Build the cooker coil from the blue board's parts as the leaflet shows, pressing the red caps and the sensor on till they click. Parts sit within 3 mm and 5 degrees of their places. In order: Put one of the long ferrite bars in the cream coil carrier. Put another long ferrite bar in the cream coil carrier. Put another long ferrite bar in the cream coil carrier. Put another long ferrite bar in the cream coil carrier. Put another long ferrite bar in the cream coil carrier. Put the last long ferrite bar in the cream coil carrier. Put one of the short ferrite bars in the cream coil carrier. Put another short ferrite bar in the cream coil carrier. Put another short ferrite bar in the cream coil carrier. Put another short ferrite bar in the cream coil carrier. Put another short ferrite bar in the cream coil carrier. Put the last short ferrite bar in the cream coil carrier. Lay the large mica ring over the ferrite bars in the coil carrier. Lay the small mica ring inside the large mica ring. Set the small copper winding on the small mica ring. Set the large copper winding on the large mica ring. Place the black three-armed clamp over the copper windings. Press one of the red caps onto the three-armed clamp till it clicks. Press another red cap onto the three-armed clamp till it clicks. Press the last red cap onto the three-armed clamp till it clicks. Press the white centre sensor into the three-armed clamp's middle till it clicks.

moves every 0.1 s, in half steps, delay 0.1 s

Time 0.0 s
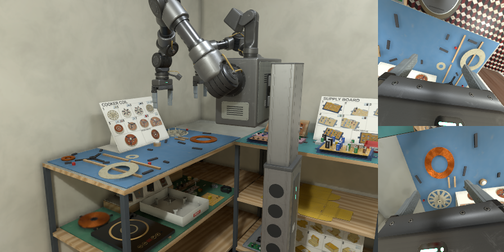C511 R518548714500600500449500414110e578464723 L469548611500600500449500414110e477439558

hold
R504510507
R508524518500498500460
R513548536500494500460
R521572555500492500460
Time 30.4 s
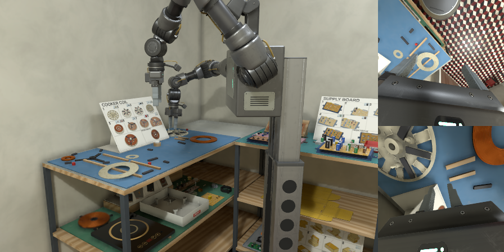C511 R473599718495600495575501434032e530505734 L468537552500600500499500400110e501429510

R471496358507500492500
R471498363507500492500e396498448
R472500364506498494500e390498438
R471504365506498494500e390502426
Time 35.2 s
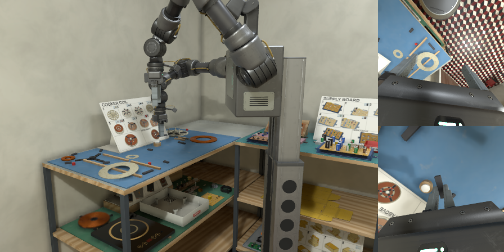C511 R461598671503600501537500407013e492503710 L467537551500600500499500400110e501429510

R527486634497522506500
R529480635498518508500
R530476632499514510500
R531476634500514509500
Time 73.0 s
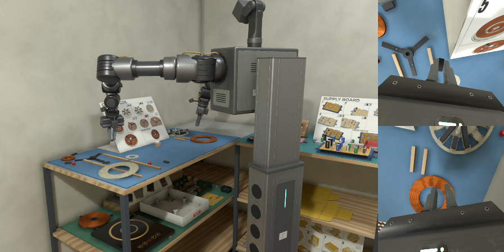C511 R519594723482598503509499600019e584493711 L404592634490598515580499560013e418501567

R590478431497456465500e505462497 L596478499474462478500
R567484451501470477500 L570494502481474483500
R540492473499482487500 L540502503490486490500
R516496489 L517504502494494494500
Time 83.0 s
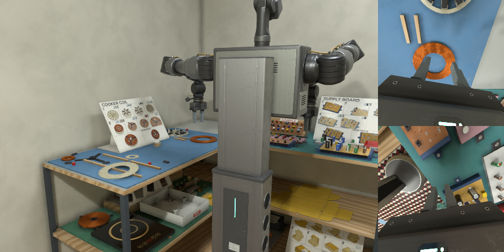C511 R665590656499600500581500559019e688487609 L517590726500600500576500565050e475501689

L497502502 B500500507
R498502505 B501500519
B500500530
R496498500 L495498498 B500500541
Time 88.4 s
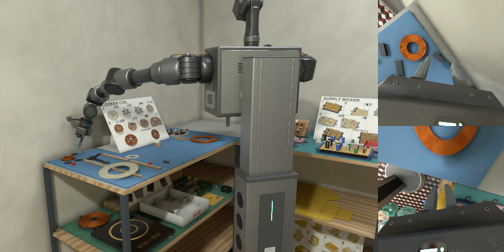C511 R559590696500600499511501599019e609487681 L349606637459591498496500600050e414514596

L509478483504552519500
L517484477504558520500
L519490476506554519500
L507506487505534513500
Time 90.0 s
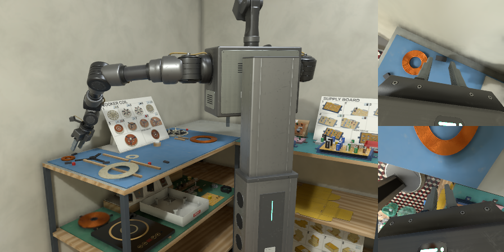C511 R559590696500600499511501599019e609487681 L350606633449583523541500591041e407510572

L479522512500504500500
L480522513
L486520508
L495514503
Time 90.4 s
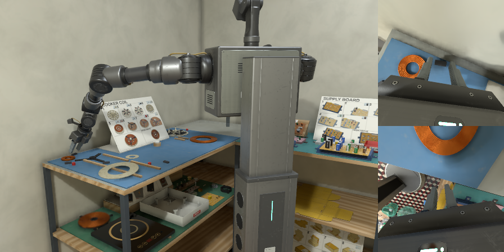C511 R559590696500600499511501599019e609487681 L346610635450583524543500590041e408513577

L499510498
L502510499
L502508499
L500506500500500500484
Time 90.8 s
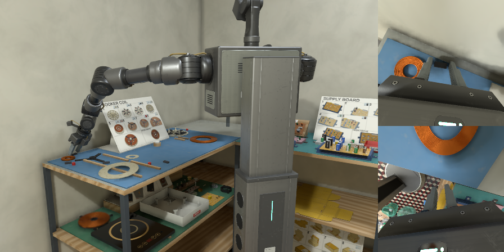C511 R559590696500600500511501599019e609487681 L346613636450583524543500590041e408516579

hold
hold
hold
L502498499
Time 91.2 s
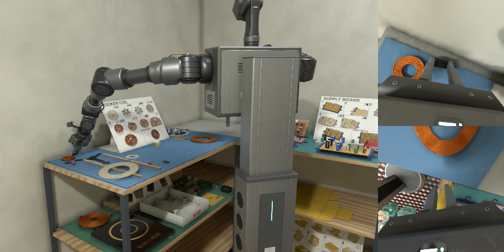C511 R559590696500600499511501599019e609487681 L346614636450583524543499590031e409516579

L507494501500500500493
L512492500500500500504
L522494502
L531498501
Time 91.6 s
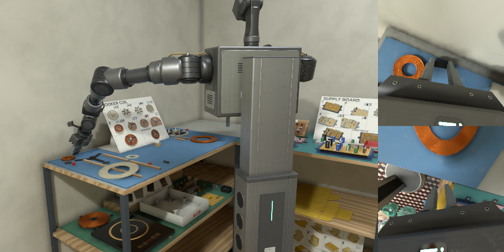C511 R559590696500600499511501599019e609487681 L347613636449583524543499590031e408515577

L535498501
L535498501
L536500503
L534502504
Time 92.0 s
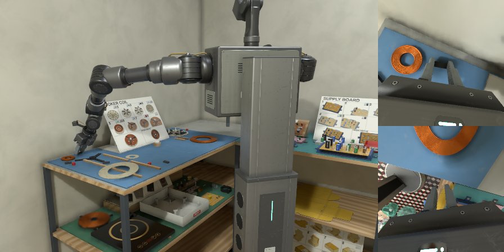C511 R559590696500600499511501599019e609487681 L353612636449583524543499590031e407513575

L526504502
L518506499500500500510
L508506498498500501508
hold
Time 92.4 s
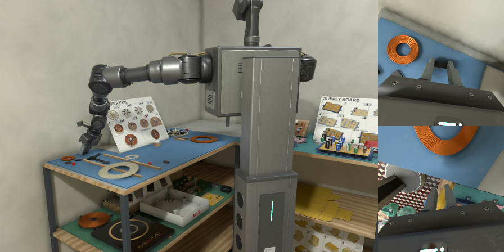C511 R559590696500600499511501599019e609487681 L359613636449583524543500590039e407513575

hold
L502498499
L509484495499504498500
L514468492501514497493
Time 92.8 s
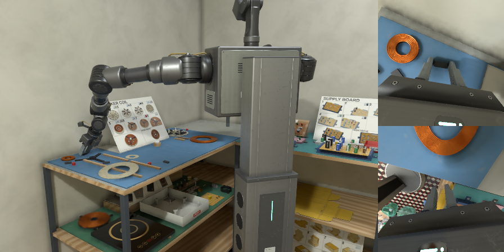C511 R559590696500600499511501599019e609487681 L359613636449583524543500590039e407513574

L510468492497538495500
L503478498496562493500
L499484498493578492500
L499486498493584492500
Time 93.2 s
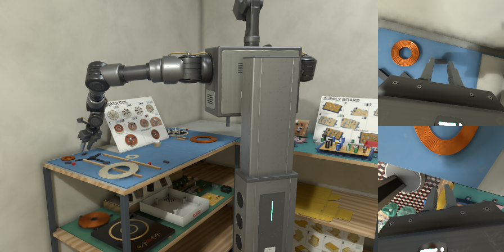C511 R559590696500600500511501599019e609487681 L361608635462585536569500573032e406509563

L500488500493586495500
L499488498492584498500
L498488497490584499500e503512537
L498488492490584499500
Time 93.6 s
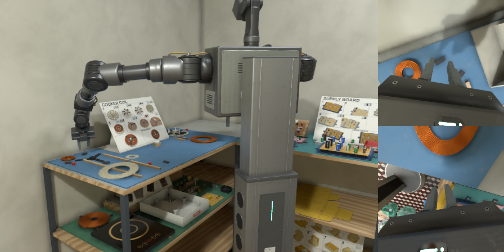C511 R559590696500600500511501599019e609487681 L360605635490589545598501521032e406510566

L498492492490582499500
L494492494491574500500
L496502500494556501500e526544591
L497512504497534502500
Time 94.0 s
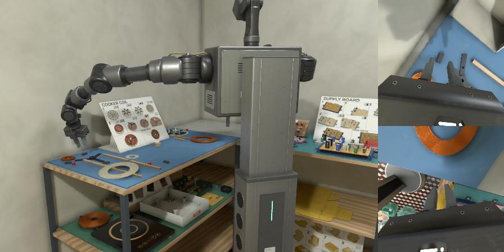C511 R559590696500600500511500599019e609487681 L359604633513591538594500467032e409515583

L500516504498516501500
L501510502
L500504500
hold
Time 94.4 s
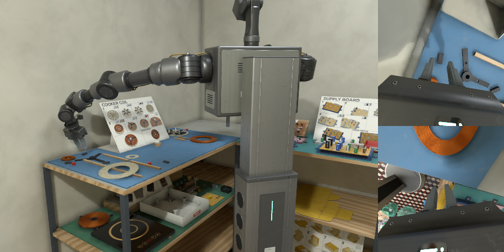C511 R559590696500600499511501599019e609487681 L359606634517592535590500457032e412520587

hold
hold
hold
L506512510
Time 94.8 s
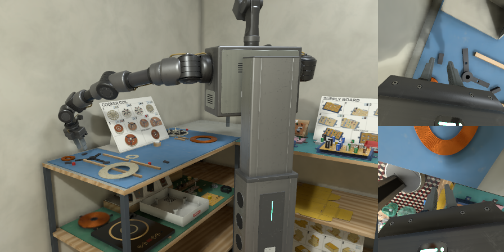C511 R559590696500600499511501599019e609487681 L359606634517592535590500457032e412520587

L511524519500498500500
L508530518
L502526508
L501520502
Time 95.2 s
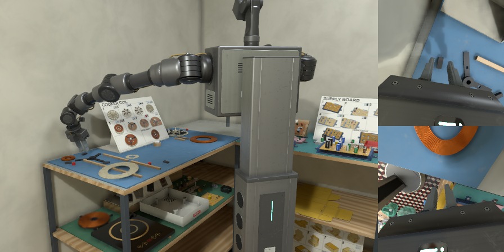C511 R559590696500600499511501599019e609487681 L361611637517592535591500458032e414526591

L501514497
L502508499
L500504500500500500475
hold
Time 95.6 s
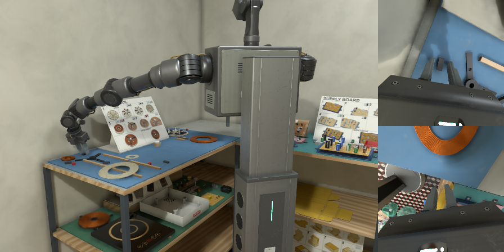C511 R559590696500600500511500599019e609487681 L361614637517592536591500458032e415529591

hold
hold
L501500497
hold
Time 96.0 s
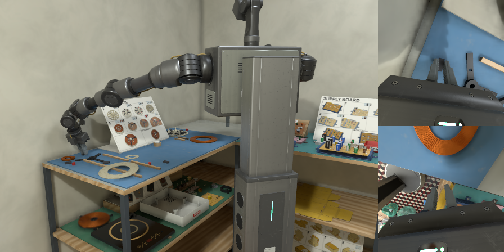C511 R559590696500600499511501599019e609487681 L360614637517592536591500458013e416530591

L499496498
L496480493
L498462488498500501500
L523448483491510505500e471414473
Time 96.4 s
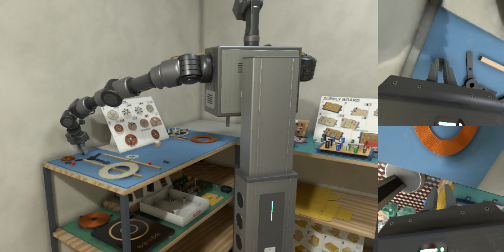C511 R559590696500600499511501599019e609487681 L360613636517592536591500458013e415528591

L556444480484520509500e469404457
L588442476478530510500e469412437
L607448470476536511500
L621458474479542512500
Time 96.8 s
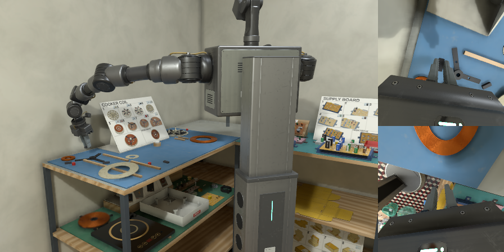C511 R559590696500600499511501599019e609487681 L372601632514596523584501445013e407507576

L627466489481546515500
L621470504482542517500
L607470516482534517500
L584472520485524515500
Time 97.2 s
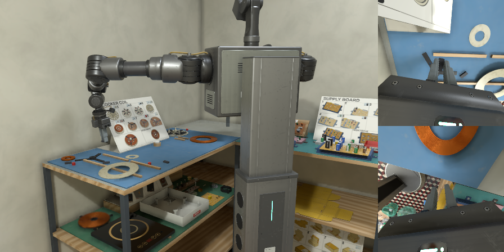C511 R559590696500600500511500599019e609487681 L396594630507600507564501423013e406501571

L560478517491516512500
L534488508494508506500
L514494504497504502500
hold
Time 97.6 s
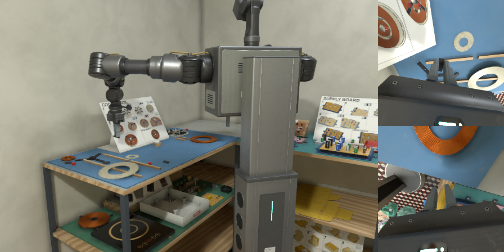C511 R559590696500600499511501599019e609487681 L407590633500600500556500417013e407499576

L500500500
hold
hold
hold
B500500498
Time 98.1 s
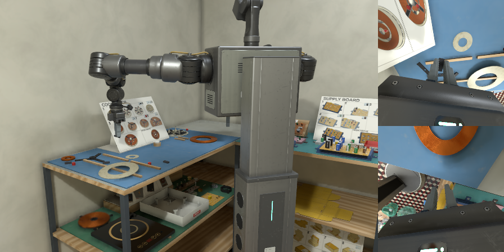C511 R559590696500600499511501599019e609487681 L407590633500600500556500417013e407499576

B500500490
B500500479
L504500503 B500500467
R505500502 B500500457
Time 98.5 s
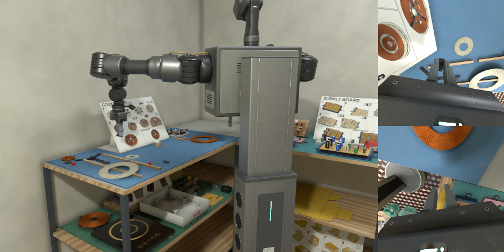C511 R564590696500600500515500599019e613487679 L410590639500600500552500415013e408499581

R505500502 L504498503 B500500448
R504500500 B500500441
L503498501 B500500434
R502500499 B500500428
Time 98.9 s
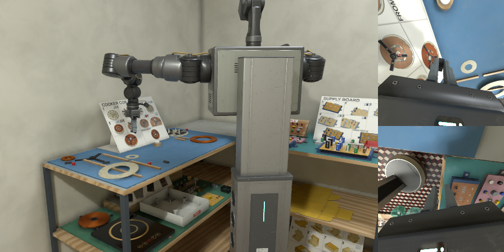C511 R591590694500600500533501594019e637487668 L429590668500600500535500406013e416499613

L503498501 B500500424
B500500422
B500500422
B500500422
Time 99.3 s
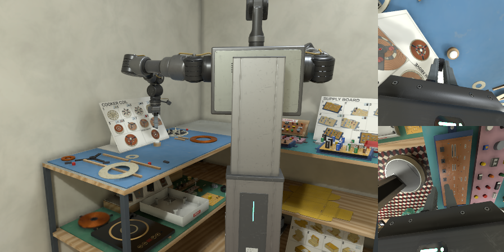C511 R623590685499600500555501584019e661487649 L459590697500600500512500401013e434499647

B500500424
B500500429
B500500434
B500500440
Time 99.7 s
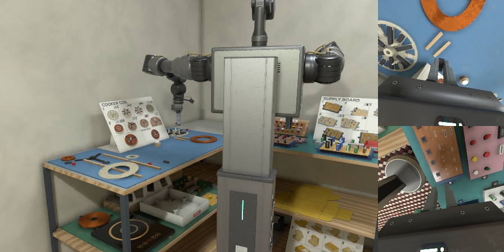C511 R647590672499600500570501572019e675487632 L488590715500600500493500400013e451499668

B500500448
B500500458
L497500499 B500500468
B500500478
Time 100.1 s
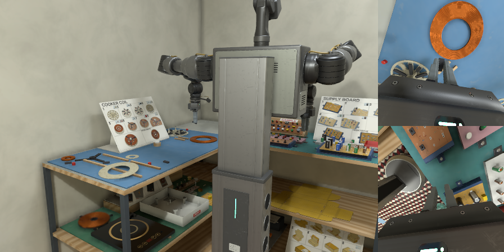C511 R663590659499600500579501561019e686487613 L512590725500600500478500402013e470499685

R497498502 L496500500 B500500490
L495500498 B503500504
R497500502 B511500521
B521501538
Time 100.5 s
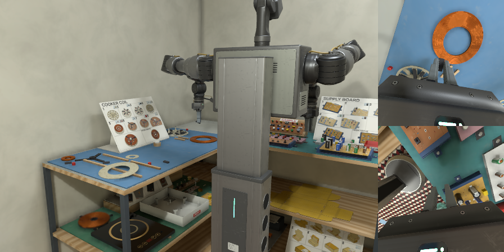C511 R665590658499600500580500559019e688487609 L515589726500600500477500403013e475499689

R499504507 L498504505 B528501553
R499504510 B533502561
L497502502 B536502565
R497498499 B534502561
